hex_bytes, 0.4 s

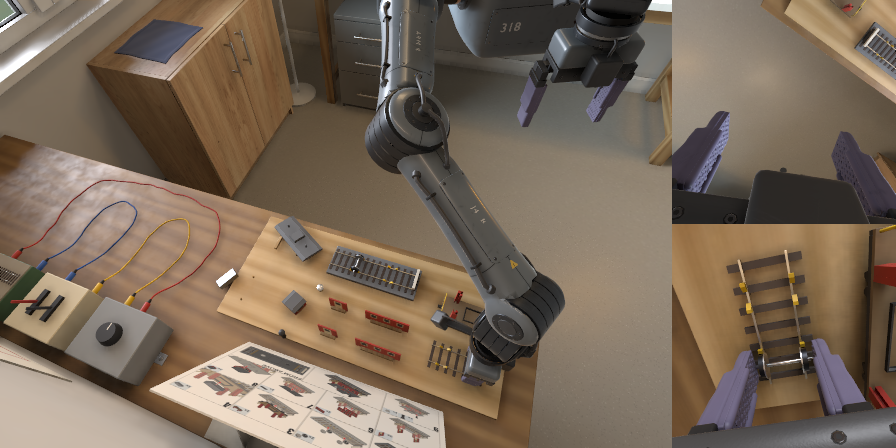R 201 778 177, 0 100 0, 37 0 93, 49. L 309 409 459, 0 100 0, -100 0 -1, 94. Base. Camera 1611, -7 83 56, 100 9 0

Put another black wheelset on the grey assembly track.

82680F60F800800800962800800800800800800000800800800
